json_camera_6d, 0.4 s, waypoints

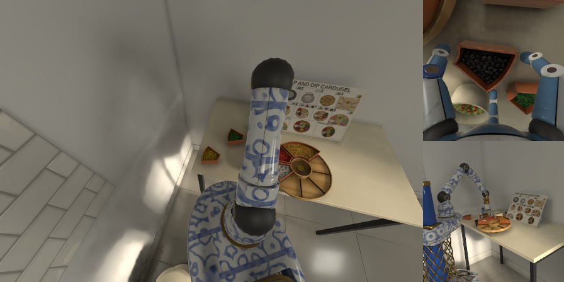R 243 22 885, 4 59 81, -95 -23 21, 120, tips 0 -85 145, 51 30 147, -52 30 147. Base. Camera 775, 0 -57 -82
{"arm": {"position": [0.243, 0.022, 0.885], "rotation": [-0.303, 0.778, -0.551, -0.952, -0.225, 0.206], "gripper": 0.120, "thumb": [0.000, -0.085, 0.145], "index": [0.051, 0.030, 0.147], "middle": [-0.052, 0.030, 0.147]}, "base": [0.000, 0.000, 0.000]}

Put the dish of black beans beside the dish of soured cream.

{"arm": {"position": [0.243, 0.022, 0.885], "rotation": [-0.303, 0.778, -0.551, -0.952, -0.225, 0.206], "gripper": 0.093, "thumb": [0.000, -0.076, 0.147], "index": [0.037, 0.022, 0.147], "middle": [-0.038, 0.021, 0.147]}, "base": [0.000, 0.000, 0.000]}
